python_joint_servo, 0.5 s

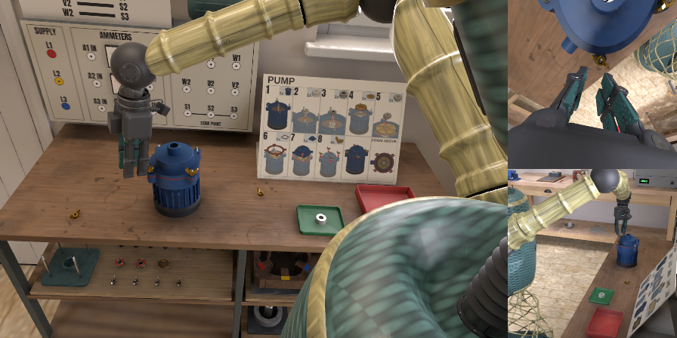R joints 123 5 61 93 128 60 153, 680 219 171, -2 14 -99, -99 -12 0, 26. Torso joints 555. Base. Camera -17 257 693, 71 -35 -62, -38 -92 7
arm.servo_j([2.144, 0.082, 1.068, 1.621, 2.242, 1.041, 2.679])
arm.gripper.move(0.026)
torso.move(0.555)
base.move(0.000, 0.000, 0.000)

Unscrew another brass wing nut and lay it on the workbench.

arm.servo_j([2.144, 0.092, 1.062, 1.618, 2.240, 1.043, 2.667])
